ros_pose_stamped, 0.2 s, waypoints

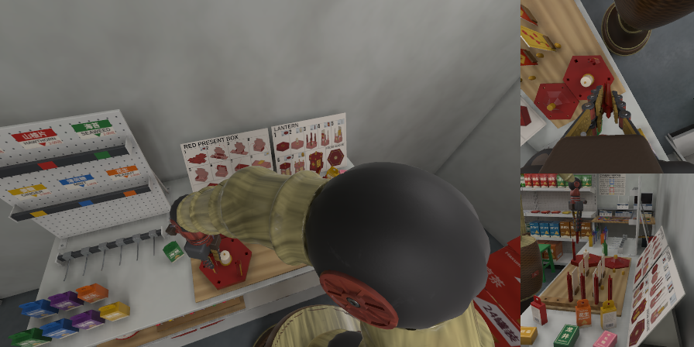R 331 308 238, 0 -2 -100, -95 30 0, 15. Camera 52 188 945, 66 -8 -75, -11 -99 0
pose: {position: {x: 0.3313, y: 0.3075, z: 0.2381}, orientation: {x: 0.592, y: -0.806, z: 0.005, w: 0.006}}
gripper: {position: 0.0153}

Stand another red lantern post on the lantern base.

pose: {position: {x: 0.3293, y: 0.3118, z: 0.1908}, orientation: {x: 0.587, y: -0.810, z: 0.000, w: 0.001}}
gripper: {position: 0.0074}
